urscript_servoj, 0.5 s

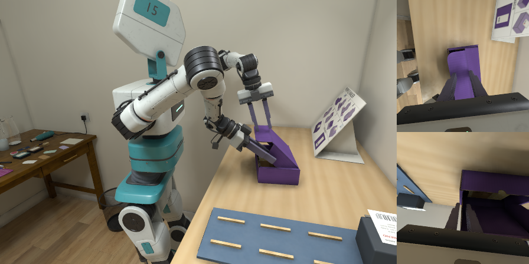R joints 126 18 -131 130 -136 72 131, 511 -98 105, 82 -2 -57, 5 100 4, 20. L joints 119 15 -99 91 -77 85 -16, 489 18 186, 28 0 -96, 96 -1 28, 39. Torso joints 391. Base. Camera 383 -880 498, -17 92 -35, 99 16 -4
servoj([2.1945, 0.3079, -2.2849, 2.2759, -2.3730, 1.2559, 2.2915]) # right
rq_move(215) # right
servoj([2.0827, 0.2559, -1.7263, 1.5895, -1.3484, 1.4751, -0.2776]) # left
rq_move(178) # left
set_torso([0.391])
set_base([0.000, 0.000, 0.0000])

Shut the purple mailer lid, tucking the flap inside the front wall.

servoj([2.2592, 0.2632, -2.1992, 2.3377, -2.1800, 1.3890, 2.3609]) # right
servoj([2.0819, 0.2532, -1.7274, 1.5886, -1.3492, 1.4739, -0.2766]) # left
rq_move(177) # left
set_base([0.000, 0.000, 0.0001])
